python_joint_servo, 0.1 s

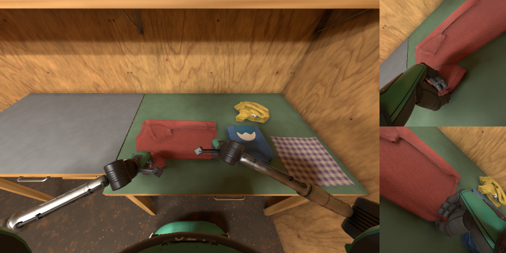R joints 27 43 -55 119 9 -76 64, 426 -119 815, 0 0 -100, 100 -4 0, 13, tips 15 33 124, 21 61 125, 4 60 125, -13 58 122, -28 58 109. L joints 7 58 -43 133 8 -69 64, 358 180 815, 0 0 -100, -100 0 0, 13, tips 15 -33 124, 21 -61 125, 4 -61 125, -13 -55 122, -28 -60 109. Torso joints 295. Base. Head 0 43. Camera 114 0 1350, 68 0 -73, 0 -100 0
right.servo_j([0.466, 0.754, -0.965, 2.080, 0.165, -1.326, 1.125])
right.gripper.move(0.013)
right.move_thumb(0.015, 0.033, 0.124)
right.move_index(0.021, 0.061, 0.125)
right.move_middle(0.004, 0.060, 0.125)
right.move_ring(-0.013, 0.058, 0.122)
right.move_little(-0.028, 0.058, 0.109)
left.servo_j([0.119, 1.019, -0.750, 2.319, 0.134, -1.199, 1.120])
left.gripper.move(0.013)
left.move_thumb(0.015, -0.033, 0.124)
left.move_index(0.021, -0.061, 0.125)
left.move_middle(0.004, -0.061, 0.125)
left.move_ring(-0.013, -0.055, 0.122)
left.move_little(-0.028, -0.060, 0.109)
torso.move(0.295)
base.move(0.000, 0.000, 0.000)
head.move(-0.001, 0.749)

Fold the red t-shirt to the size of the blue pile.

right.servo_j([0.465, 0.753, -0.966, 2.076, 0.169, -1.326, 1.123])
right.gripper.move(0.005)
right.move_thumb(0.015, 0.037, 0.124)
right.move_index(0.021, 0.057, 0.125)
right.move_middle(0.004, 0.056, 0.125)
right.move_ring(-0.013, 0.053, 0.122)
right.move_little(-0.028, 0.052, 0.109)
left.servo_j([0.119, 1.017, -0.753, 2.313, 0.139, -1.200, 1.117])
left.gripper.move(0.006)
left.move_thumb(0.015, -0.036, 0.124)
left.move_index(0.021, -0.057, 0.125)
left.move_middle(0.004, -0.057, 0.125)
left.move_ring(-0.013, -0.049, 0.122)
left.move_little(-0.028, -0.056, 0.109)
head.move(-0.003, 0.750)
